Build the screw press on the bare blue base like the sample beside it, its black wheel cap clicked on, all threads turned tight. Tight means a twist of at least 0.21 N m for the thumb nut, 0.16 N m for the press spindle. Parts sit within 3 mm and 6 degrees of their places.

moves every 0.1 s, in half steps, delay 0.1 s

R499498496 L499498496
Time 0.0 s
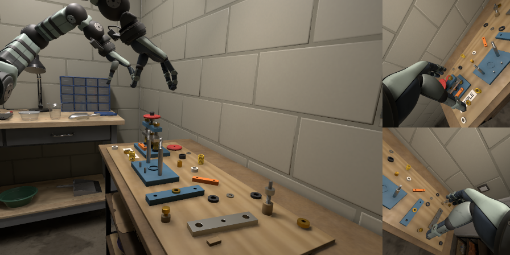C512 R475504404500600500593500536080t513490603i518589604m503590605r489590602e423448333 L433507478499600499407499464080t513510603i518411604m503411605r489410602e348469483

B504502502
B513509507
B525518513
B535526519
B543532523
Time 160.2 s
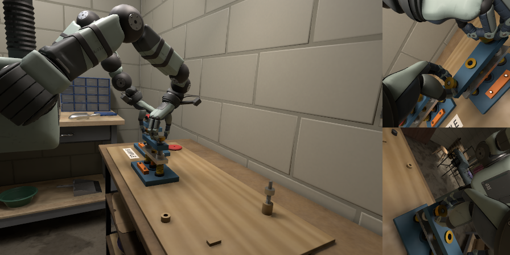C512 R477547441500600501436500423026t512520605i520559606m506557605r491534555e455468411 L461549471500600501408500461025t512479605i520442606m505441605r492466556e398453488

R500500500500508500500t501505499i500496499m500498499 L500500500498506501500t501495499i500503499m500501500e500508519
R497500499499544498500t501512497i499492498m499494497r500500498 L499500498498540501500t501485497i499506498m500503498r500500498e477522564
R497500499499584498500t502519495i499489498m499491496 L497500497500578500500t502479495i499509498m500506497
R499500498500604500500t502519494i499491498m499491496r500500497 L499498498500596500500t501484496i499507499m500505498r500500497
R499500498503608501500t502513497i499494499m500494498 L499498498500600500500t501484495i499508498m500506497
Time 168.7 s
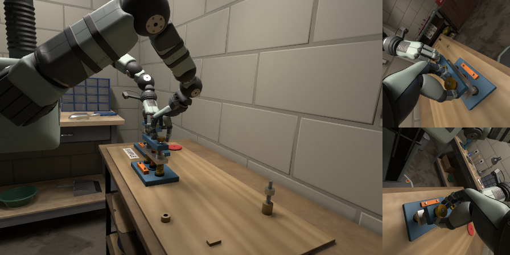C512 R477548442500600501405500530034t513516605i520562605m505562605r491534555e475469377 L461550470499600501439499579033t513484605i520437605m505438605r492466555e390466512

R497498497500386500500 L499498498499400498500
R497498497500386500500t500504500i500497500m500497500 L499498498500400500500t500497500i499504500m500504500
R497498497500388500500t500506500i500495500m500495500 L499498498500402500500t500495500i499505500m500505500
R499498496500410500500t500506500i500495500m500495500 L501498497499420498500t500495500i500506500m500506500
R499498496499452498500t500506500i500494500m500495500 L501498497499456498500t500495500i500500499m500501500
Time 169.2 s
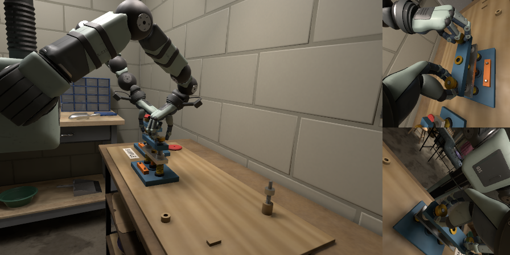C512 R477548442499600501418500443027t513519605i520559606m505559605r491534555e462467402 L461550471499600500401499512027t513480605i520440606m505441606r492466555e389458504

R499500496499486498500t499501500i500494500m500495500 Lt500496500i500499500
Rt500505498i500498499m500498499 Lt500495498i499504499m500504498
R499500498500522500500t501514496i499495498m500496498r500500499 L499498496500518500500t501487496i499509498m500508497r500500498
R499500498500564500500t502521493i499492497m500493496r500500497 L501500496500556500500t502481493i499512497m499511496
R499500498501598502500t502522493i498490497m500492496 L499500496500586500500r500500498
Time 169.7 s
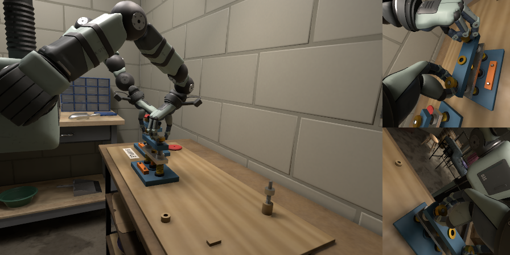C512 R477548442500600500419500442022t513521604i520557605m505556605r491534555e458467406 L461550471499600500400499510022t513477604i520442605m505443605r492466554e390456500

R499498496500612500500m500491497 L499498496500598500500t502482494m500508497r500500498
R499498496500614500500t502520494r500500498 L499498496502600499500r500500498
R497498497502612499500r500500498e538502391 L497498497502600499500r500500498
R497498497502612499500t503520494r500500498 L497498497500600500500
R497498497500614500500r500501498 L497498497500600500500r500500498
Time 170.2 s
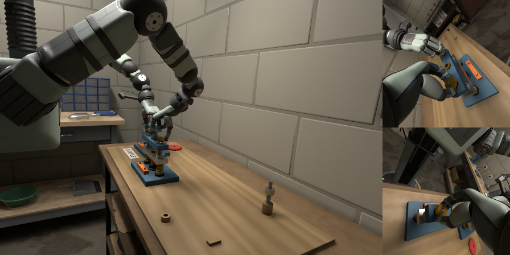C512 R477548441500600501407500537021t512522604i520557605m505556605r491534551e473468379 L461550471499600500444499583021t513477604i520443605m505444605r492466551e390465511

R497498497500614500500 L495498497500600500500
R497498497500614500500r500501498 L495498497500600500500
R497498499500614500500 L495498497500600500500r500499498
R497500499500612500500 L495498497500598500500
R497500499500612500500r500501499e474468511 L494498500500598500500
